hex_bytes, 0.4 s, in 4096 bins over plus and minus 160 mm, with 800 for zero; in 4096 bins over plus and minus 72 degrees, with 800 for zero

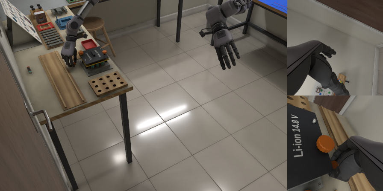R -454 956 1311, 0 100 0, -26 0 -96, 21, tips 15 27 124, 22 62 125, 5 63 125, -11 40 65, -27 38 59. L 333 659 887, 39 78 -49, 32 39 87, 96, tips 15 12 123, 26 -105 124, 5 -106 125, -16 -106 122, -40 -102 103. Base. Camera 1778, -1 69 73, 100 2 0

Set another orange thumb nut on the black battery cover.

80280071C800800800F558048447E58017E07F18007DA7E97FF8007D27FF8007D4800800800800800800000800800800800800800800800800800800800800800800800800800
